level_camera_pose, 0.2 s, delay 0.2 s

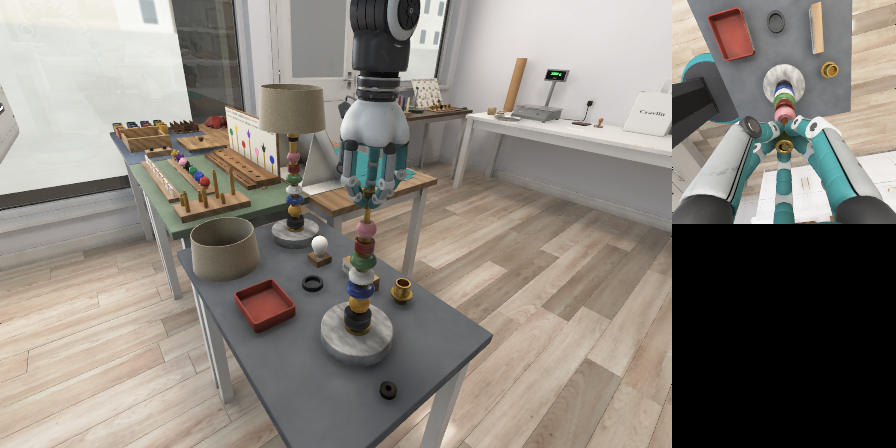R 60 204 478, 0 100 0, 87 0 -49, 15, tips 0 -14 146, 14 -5 146, 9 13 146, -9 13 147, -15 -4 146. Base. Camera 528, 2 48 88, 100 -4 0
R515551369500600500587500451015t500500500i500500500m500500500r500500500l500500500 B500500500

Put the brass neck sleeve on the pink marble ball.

R515557369500600500587500451000t500507497i490501495m491492494r508489492l509505495
